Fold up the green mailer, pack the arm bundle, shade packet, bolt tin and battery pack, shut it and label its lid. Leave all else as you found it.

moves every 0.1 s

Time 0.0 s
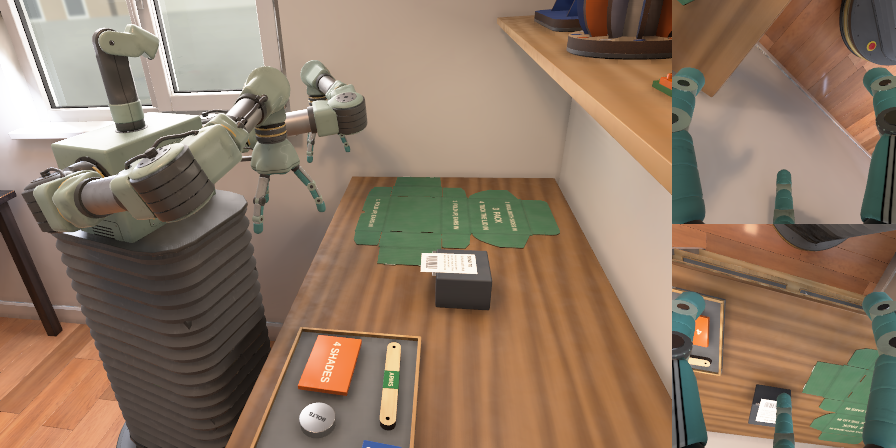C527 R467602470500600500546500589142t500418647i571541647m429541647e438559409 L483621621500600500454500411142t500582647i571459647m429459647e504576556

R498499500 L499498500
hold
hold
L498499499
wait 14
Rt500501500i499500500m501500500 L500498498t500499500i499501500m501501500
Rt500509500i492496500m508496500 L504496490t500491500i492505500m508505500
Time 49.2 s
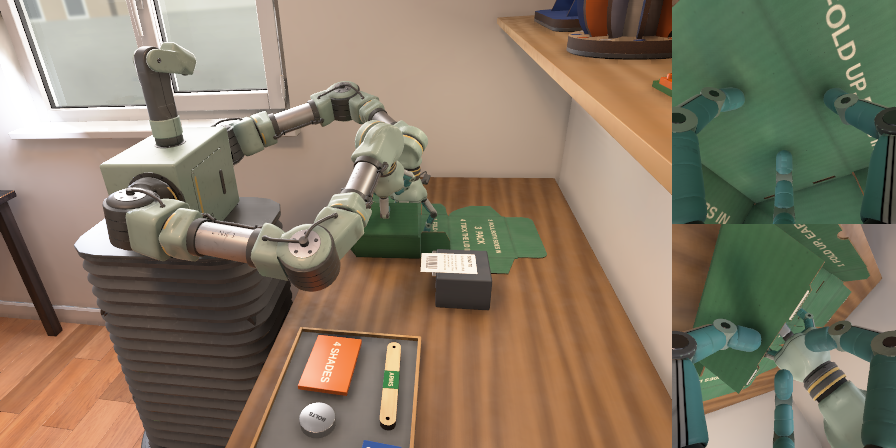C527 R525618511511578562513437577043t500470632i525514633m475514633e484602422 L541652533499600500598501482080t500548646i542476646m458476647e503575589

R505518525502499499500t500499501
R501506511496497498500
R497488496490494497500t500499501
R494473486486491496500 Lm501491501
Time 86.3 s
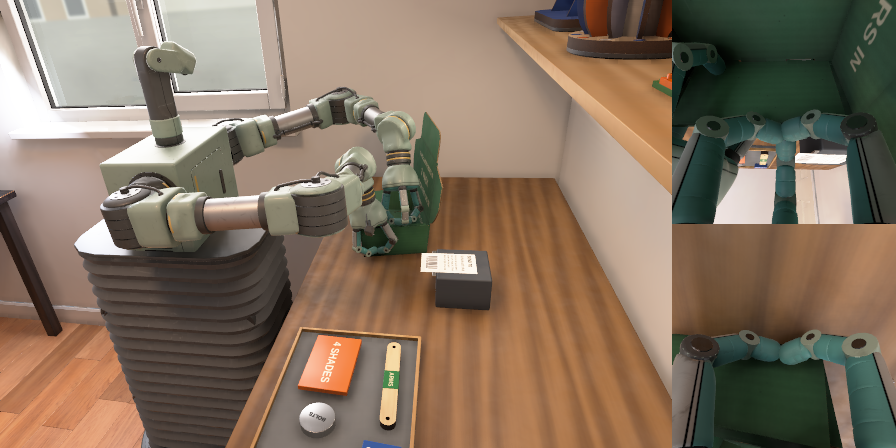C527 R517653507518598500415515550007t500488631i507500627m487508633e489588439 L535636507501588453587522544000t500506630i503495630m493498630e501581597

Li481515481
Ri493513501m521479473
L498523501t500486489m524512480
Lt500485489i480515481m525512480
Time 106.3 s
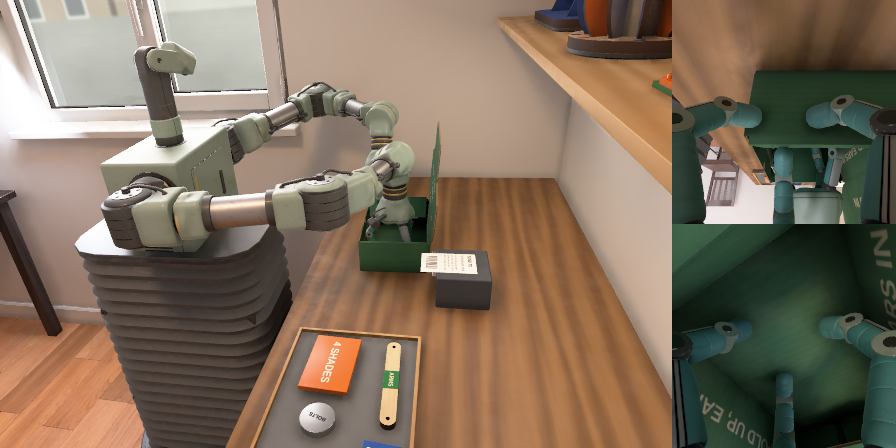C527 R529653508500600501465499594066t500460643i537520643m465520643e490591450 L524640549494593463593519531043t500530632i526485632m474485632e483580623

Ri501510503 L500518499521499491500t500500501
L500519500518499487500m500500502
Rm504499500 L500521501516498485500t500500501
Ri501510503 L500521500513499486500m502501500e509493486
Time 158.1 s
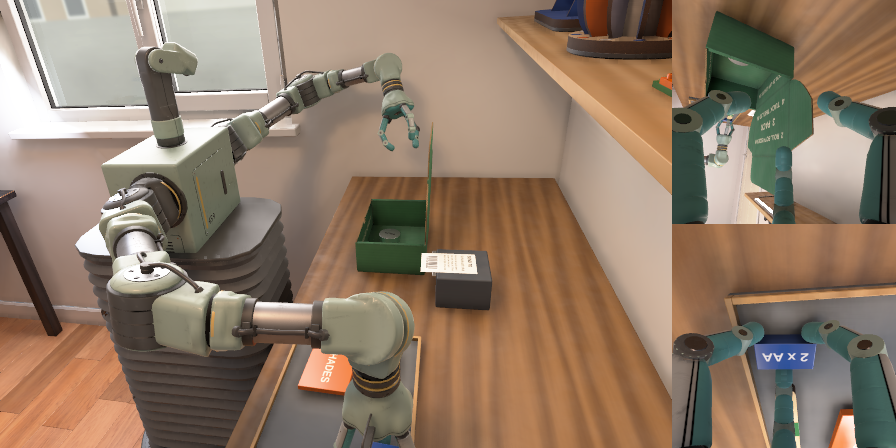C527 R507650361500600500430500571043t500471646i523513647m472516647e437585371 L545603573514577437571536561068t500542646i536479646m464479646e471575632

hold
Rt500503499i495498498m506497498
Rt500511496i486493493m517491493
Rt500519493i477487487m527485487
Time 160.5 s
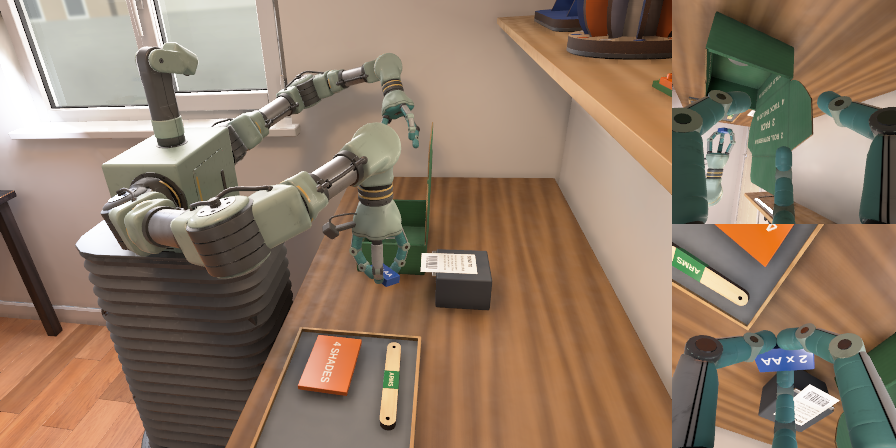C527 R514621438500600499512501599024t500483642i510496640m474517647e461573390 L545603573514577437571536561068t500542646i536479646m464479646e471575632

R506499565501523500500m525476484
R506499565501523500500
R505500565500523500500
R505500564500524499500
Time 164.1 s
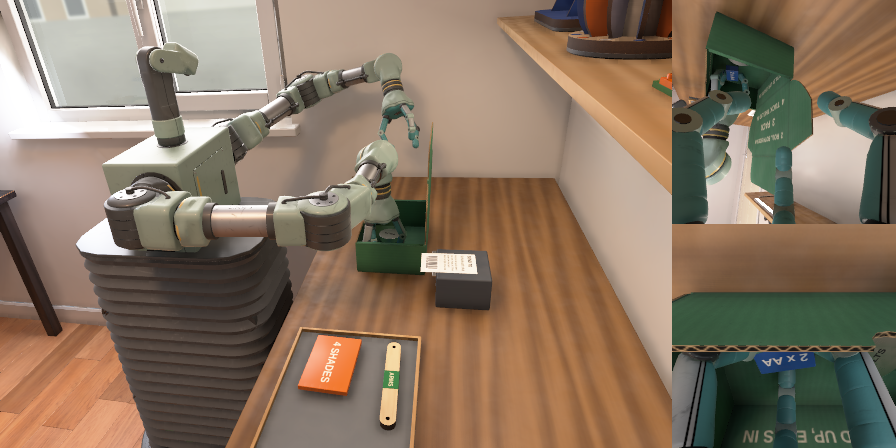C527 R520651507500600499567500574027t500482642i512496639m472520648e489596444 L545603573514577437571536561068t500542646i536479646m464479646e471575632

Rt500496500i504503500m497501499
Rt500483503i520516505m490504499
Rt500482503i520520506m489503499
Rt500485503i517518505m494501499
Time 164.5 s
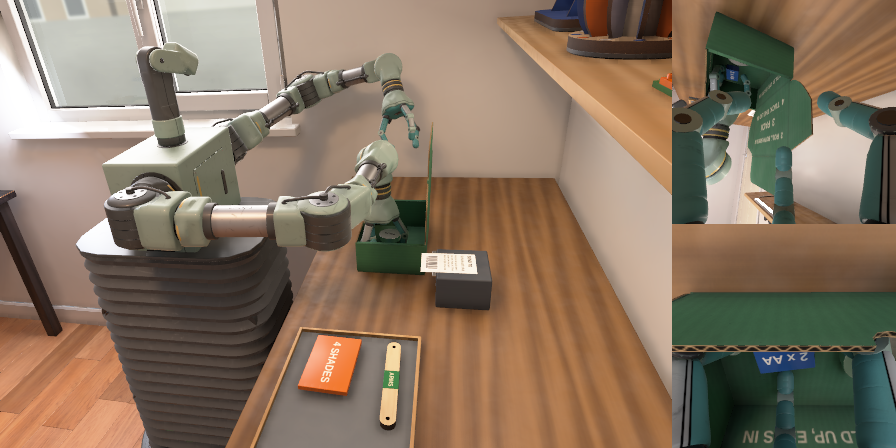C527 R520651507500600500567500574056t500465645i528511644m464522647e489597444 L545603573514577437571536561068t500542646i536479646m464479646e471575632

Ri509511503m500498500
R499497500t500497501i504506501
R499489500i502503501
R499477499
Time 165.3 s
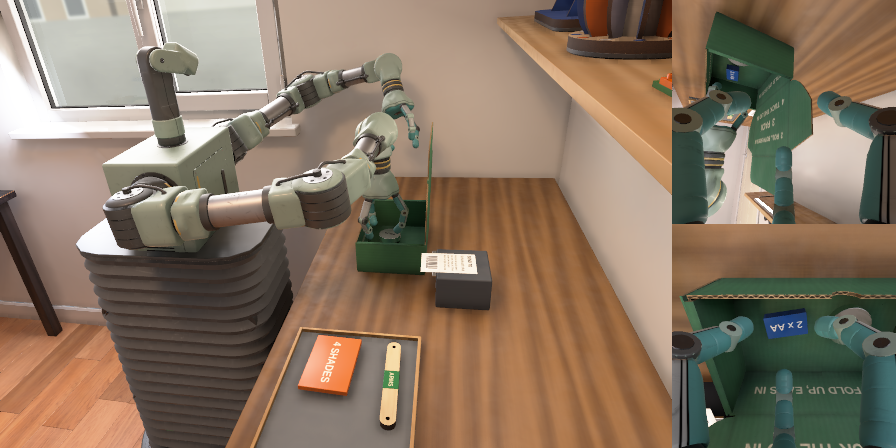C527 R520633506501600500567500574064t500460646i534520646m465520647e489585444 L545603573514577437571536561068t500542646i536479646m464479646e471575632

R497454468500499500500
R496468452500498500500
R496481441500492500500
R496489436500486500500
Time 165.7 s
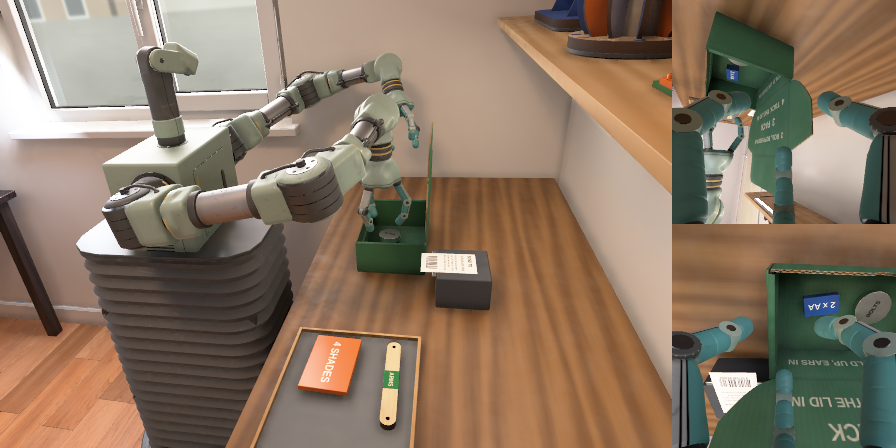C527 R519622489501600500563500578064t500460646i534520646m465520647e485576431 L545603573514577437571536561068t500542646i536479646m464479646e471575632

R495494436500482501500
R495496436500481501500
R495496437500481500500
R495497436500482500500
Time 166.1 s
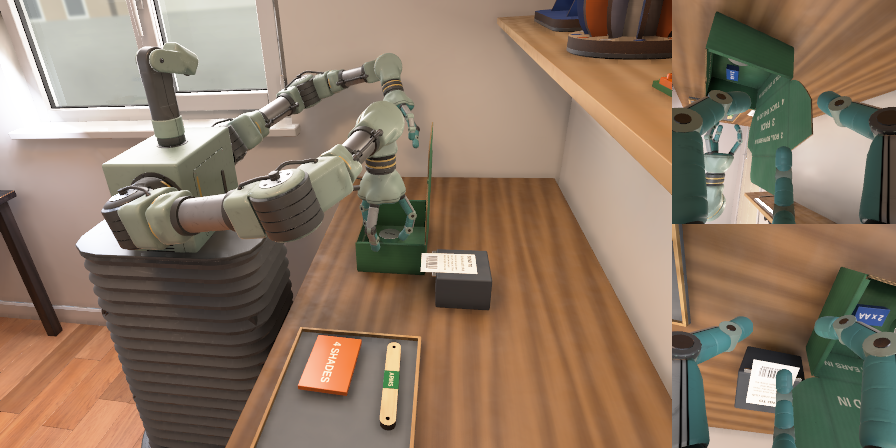C527 R519621466500600500543500590064t500460646i534520646m465520647e477573413 L545603573514577437571536561068t500542646i536479646m464479646e471575632

R495498436500482500500
R496498436500481500500
R496499436499481500500
R496499436499481500500
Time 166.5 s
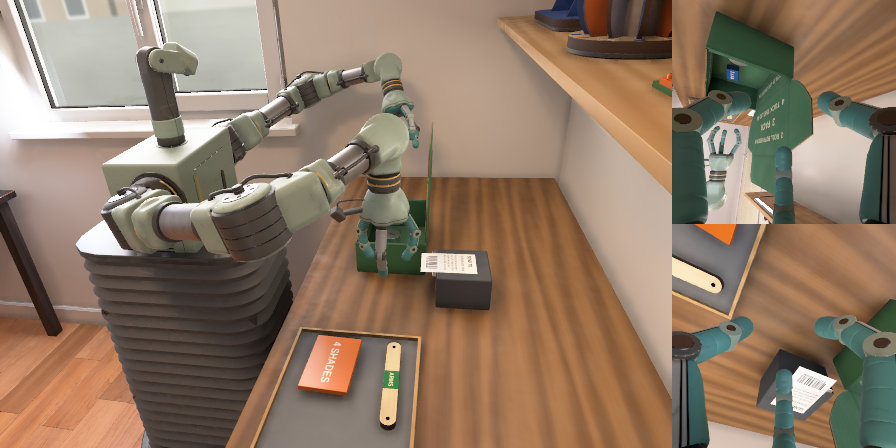C527 R518620443500600500521500598064t500460646i534520646m465520647e467572397 L545603573514577437571536561068t500542646i536479646m464479646e471575632

R495499437499481500500
R495500437500481500500
R496501436500481500500
R496503436500481500500
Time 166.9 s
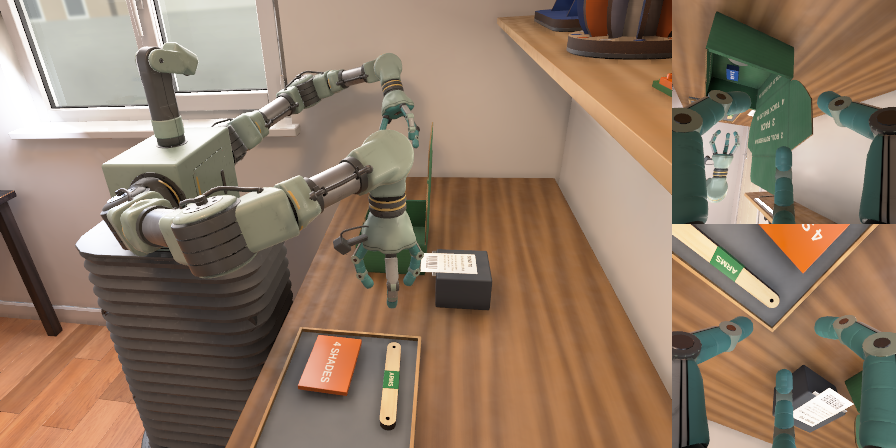C527 R517621420500600500497500600064t500460646i534520646m465520647e457571387 L545603573514577437571536561068t500542646i536479646m464479646e471575632

R496504439499481500500
R496505445499481500500
R496508456499481500500
R497509467500482499500
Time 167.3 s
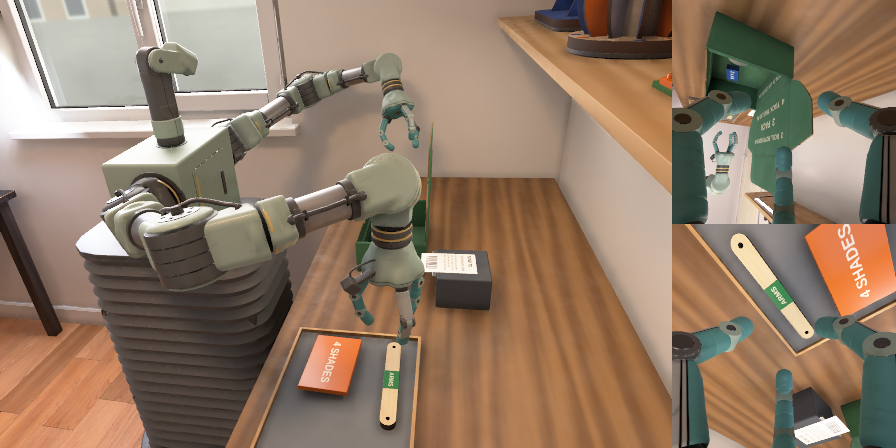C527 R517624401500600500474500596064t500460646i534520646m465520647e450571381 L545603573514577437571536561068t500542646i536479646m464479646e471575632

R498507481500487499500
hold
hold
hold
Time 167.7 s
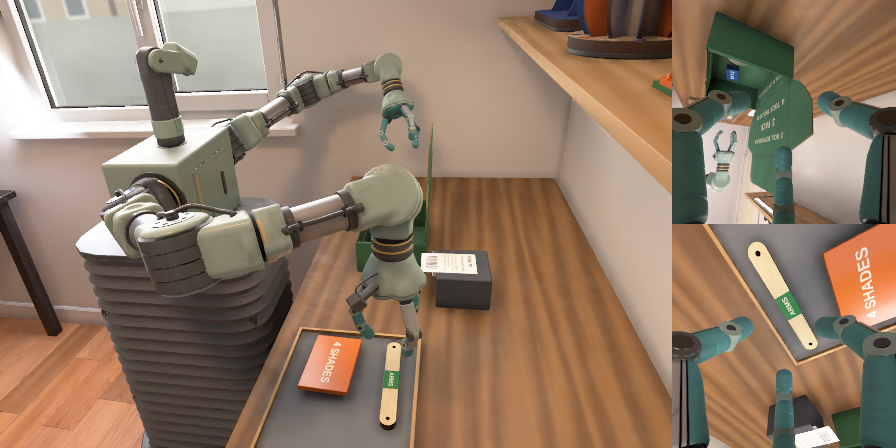C527 R517625398501600500466500594064t500460646i534520646m465520647e448572380 L545603573514577437571536561068t500542646i536479646m464479646e471575632

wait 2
R498499501
hold
R499499501
hold
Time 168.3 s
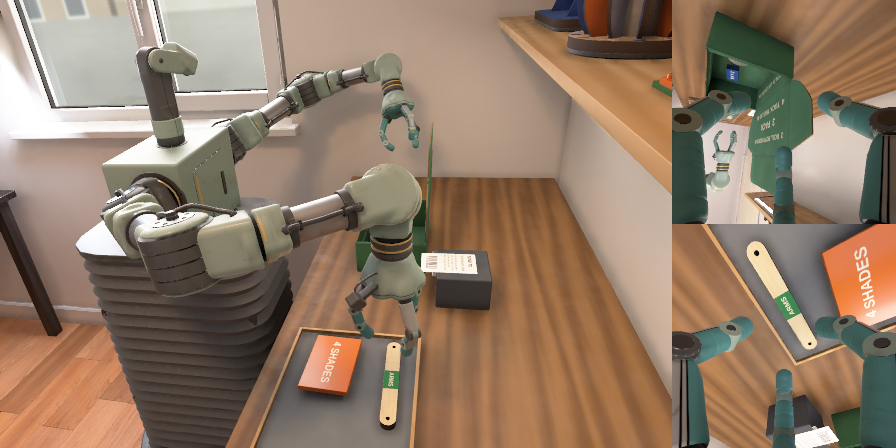C527 R517625398501600500466500594064t500460646i534520646m465520647e448573380 L545603573514577437571536561068t500542646i536479646m464479646e471575632

hold
R499515500t500501500i499499500m502499499
R499531499t500508498i490494497m511493497
R499545499t500503500i497499500m503498500
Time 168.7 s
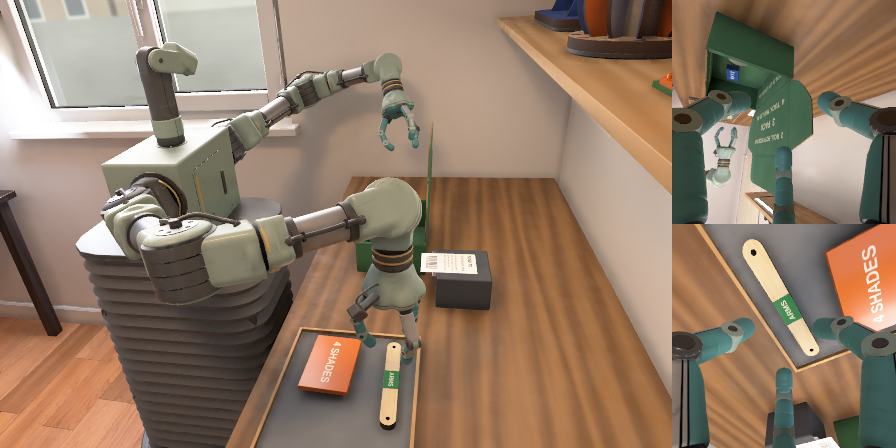C527 R517632398500600500466500594054t500464646i530517645m470517645e448575379 L545603573514577437571536561068t500542646i536479646m464479646e471575632

R500546498t500507499i491495498m509495498
R499541499500500500500t500516496i481489493m519489493
R499532499t500499501i502501501m498501501
R498523500
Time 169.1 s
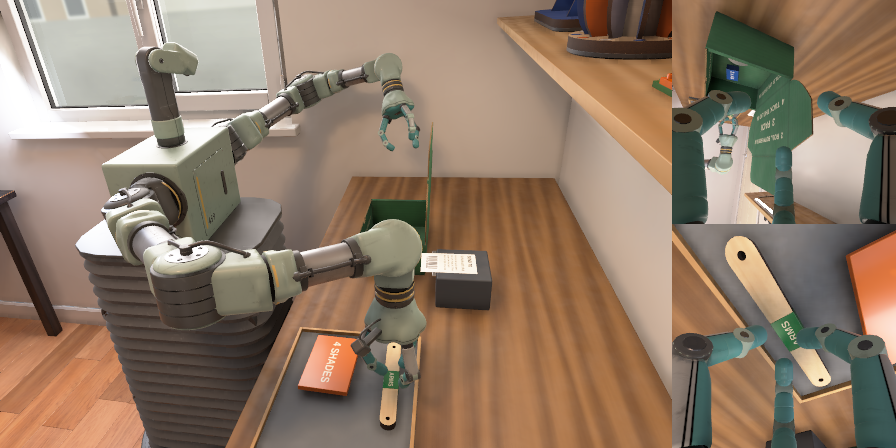C527 R517647398500600500466500594036t500471645i521512644m479512644e449584378 L545603573514577437571536561068t500542646i536479646m464479646e471575632

R498517500
R499509500
hold
hold
hold
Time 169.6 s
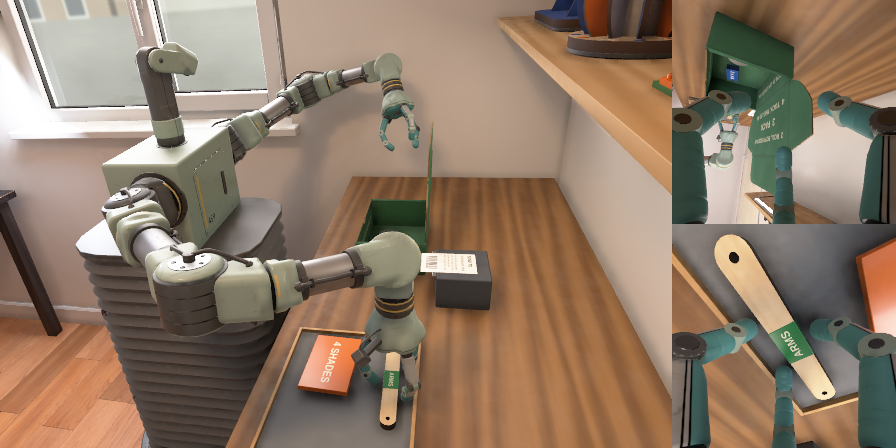C527 R517650398500600500466500594055t500464647i530518646m469518647e449586378 L545603573514577437571536561068t500542646i536479646m464479646e471575632

R499486500
R499471500
R499454500
R498446501
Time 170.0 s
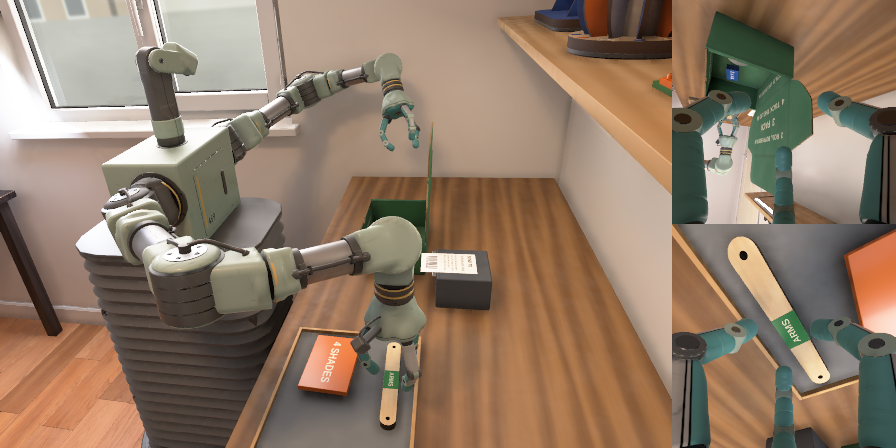C527 R517642398500600500466500594055t500464647i531518646m469518647e449582378 L545603573514577437571536561068t500542646i536479646m464479646e471575632

R498447500
R498456500
R499472500
hold
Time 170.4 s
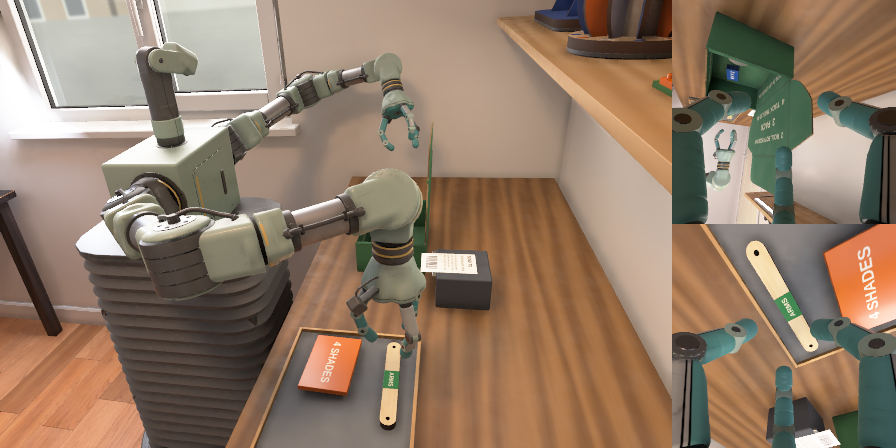C527 R517626398501600500466500594055t500464647i531518646m469518647e448573380 L545603573514577437571536561068t500542646i536479646m464479646e471575632

hold
hold
hold
hold
R499515499t500503499i497498499m503498499
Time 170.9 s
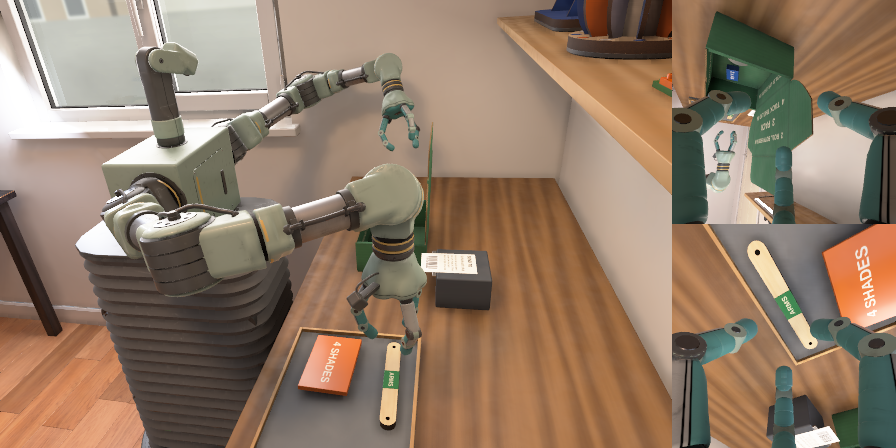C527 R517625398500600500466500594055t500464647i531518646m469518647e448573380 L545603573514577437571536561068t500542646i536479646m464479646e471575632

R499531499t500506498i493496498m508496498
R499545499t500502500i498499500m503498500
R500546499t500499501i502501501m498501501
R499541499m496502501
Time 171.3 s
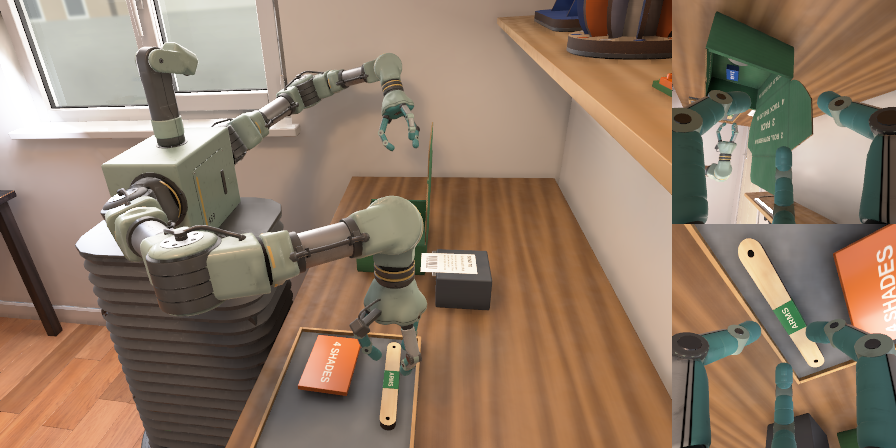C527 R517639398500600500466500594048t500467646i527516646m473515646e449580379 L545603573514577437571536561068t500542646i536479646m464479646e471575632

R499532500i502501501
R498523500
R499516500
R499509500
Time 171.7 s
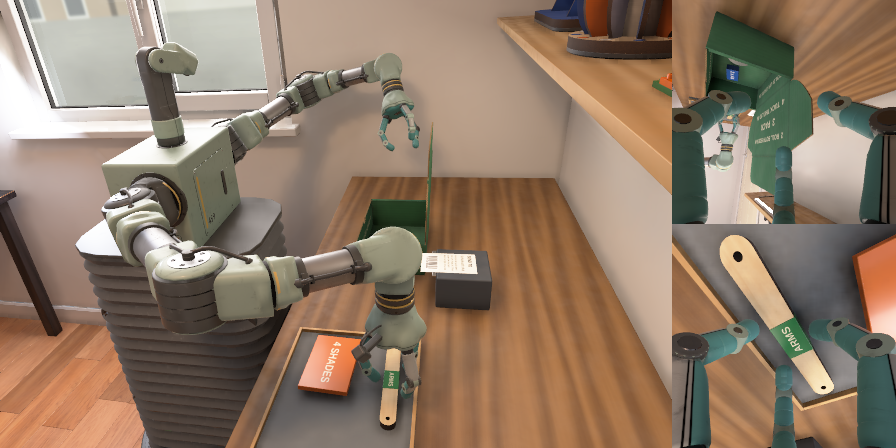C527 R517649398500600500466500594052t500466647i530517647m470517647e449586378 L545603573514577437571536561068t500542646i536479646m464479646e471575632

hold
R499500500
hold
hold
Rt500506500i495497500m504498500
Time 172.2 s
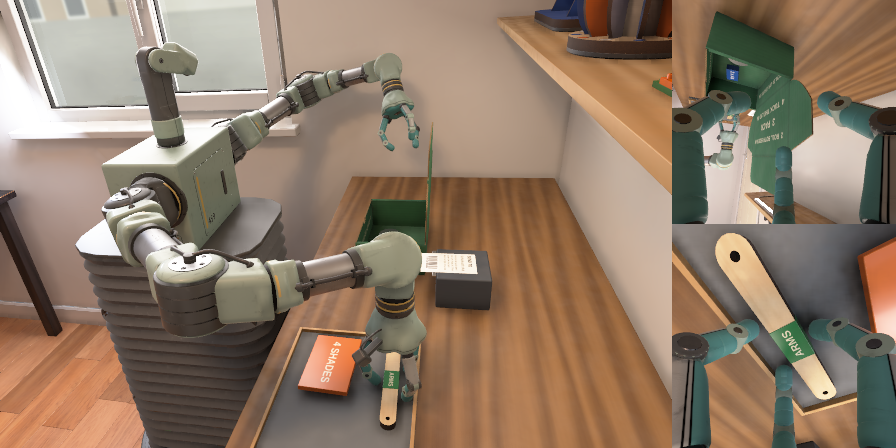C527 R517650398500600500466500594052t500466647i529517647m470517647e449587378 L545603573514577437571536561068t500542646i536479646m464479646e471575632

hold
Ri495497500m504498500
Rt500506500i495497500m504498500
Rt500505500i495497500m504498500
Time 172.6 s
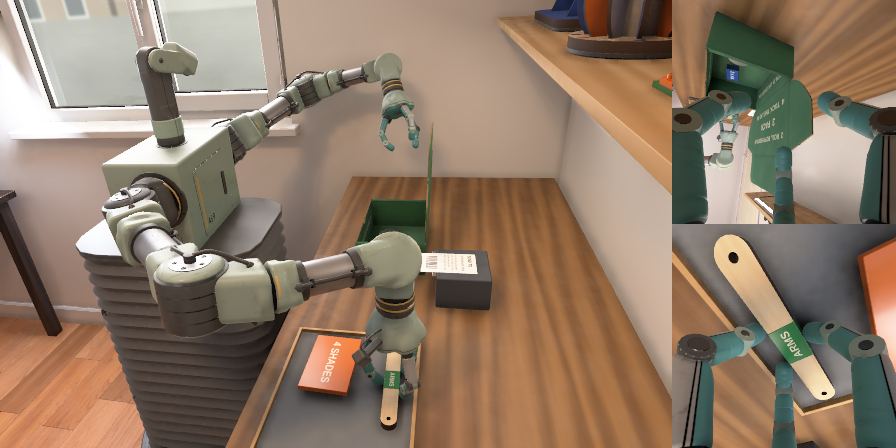C527 R517650398500600500466500594039t500474647i524514647m475514647e449587378 L545603573514577437571536561068t500542646i536479646m464479646e471575632

Rt500505500i495497500m504497500
Rt500501500i499500500m504497500
Rm505497500
Rm505498500
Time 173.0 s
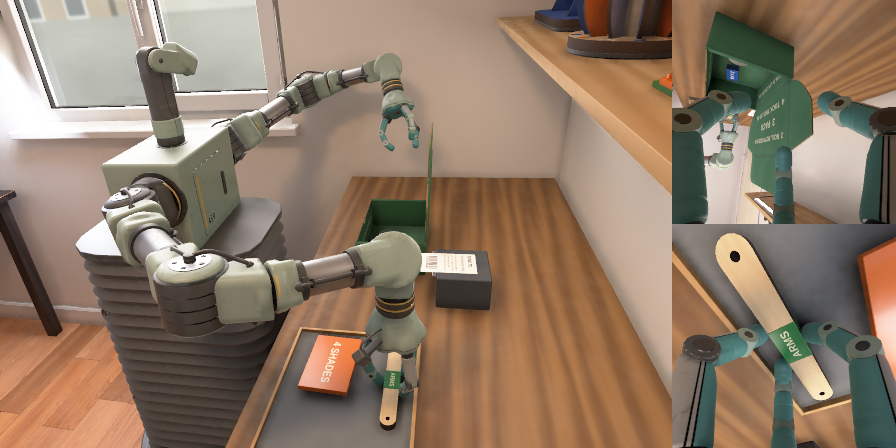C527 R517650398500600500466500594035t500475647i523514647m479511647e449587378 L545603573514577437571536561068t500542646i536479646m464479646e471575632

Rm505498500
Ri499499499m506498499
Rm506497499
Rm506497499
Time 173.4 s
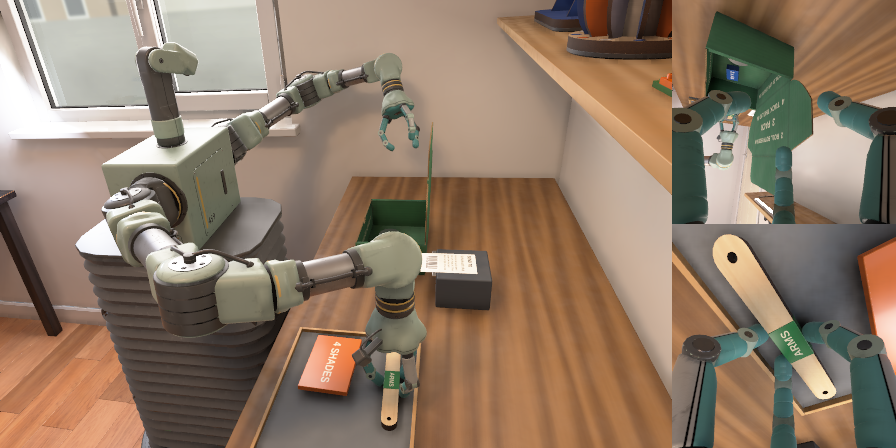C527 R517650398500600500466500594032t500475647i524513647m482509647e449587378 L545603573514577437571536561068t500542646i536479646m464479646e471575632

Rt500509497i488494495m510495495
Rt500517493i478488490m519490489
Rt500522489i471484483m525487482
R499494500t500517491i471483483m523491485
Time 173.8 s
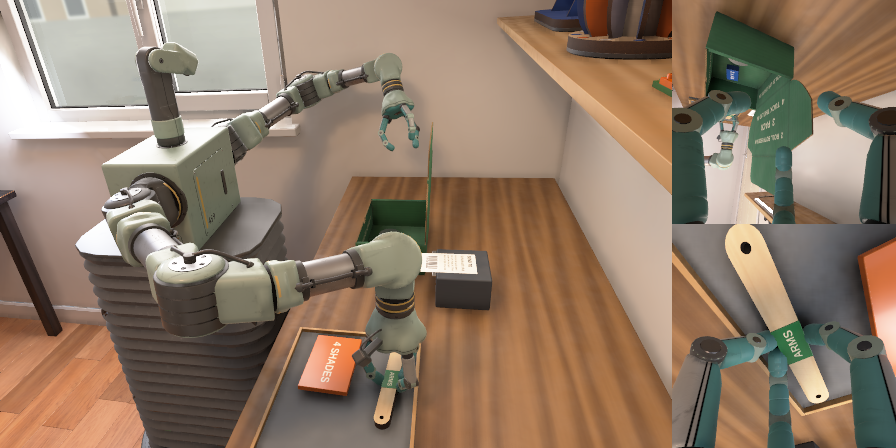C527 R517650398500600500466500594017t500486643i522515646m491497640e449587378 L545603573514577437571536561068t500542646i536479646m464479646e471575632

R499485500t500513493i469480481m519499491
R499473500t500511495i472477481m515506496
R499462500i475476483m515507496
R498453504i476475483m516508495
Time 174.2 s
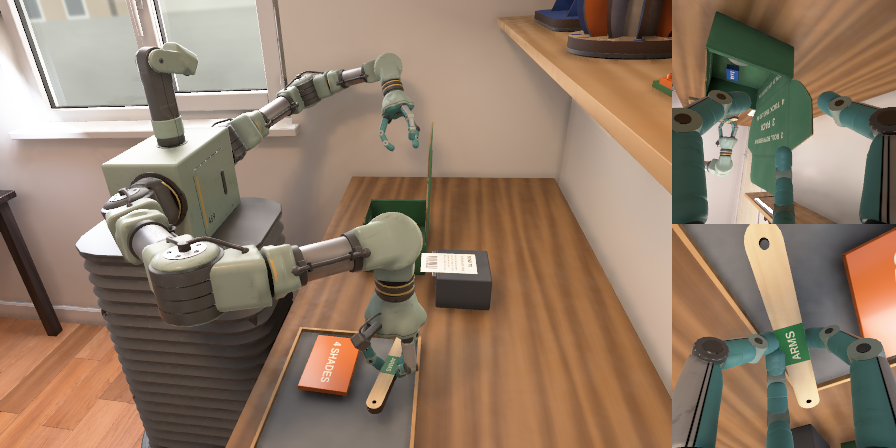C527 R517641398500600500466500594017t500487643i520516647m492495640e449583378 L545603573514577437571536561068t500542646i536479646m464479646e471575632

R498445511i476474482m517509494
R498449526m517510495
R498461542500501499500
R499477556i474475481m517512495
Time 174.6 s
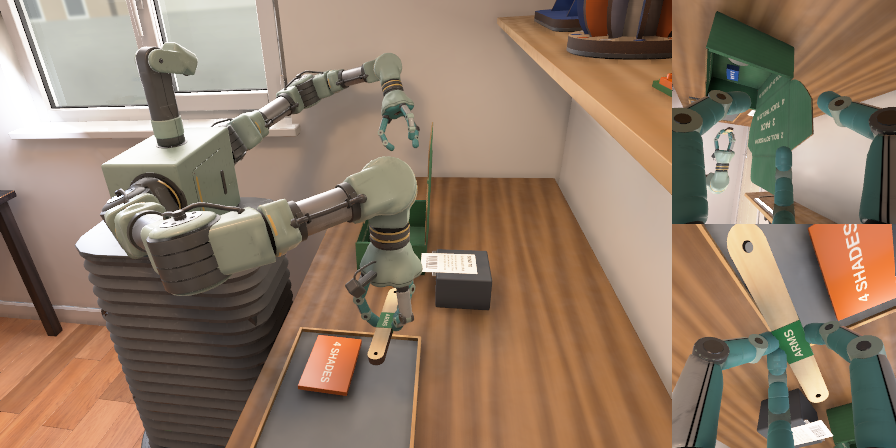C527 R517624408501600500466500594017t500487643i524514647m493497641e450573381 L545603573514577437571536561068t500542646i536479646m464479646e471575632

R500487562499501499500
R502493565499501499500i472476480m516512495
R503496565500501498500t500511494i468484483m515497490
R505497564
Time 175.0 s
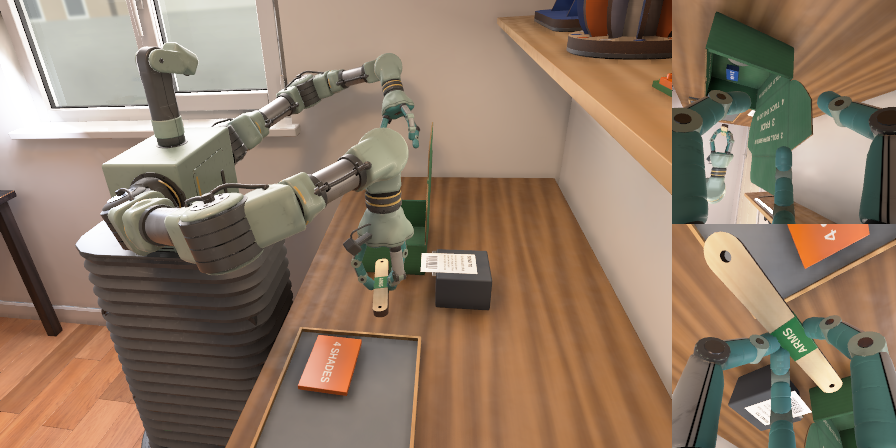C527 R518622432503600499467502595016t500488643i527512647m493498641e459571389 L545603573514577437571536561068t500542646i536479646m464479646e471575632

R506498564
R508498564500500499500
R510499564500501498500t500511493i473479483m517500490
R512498563t500512493i476477484
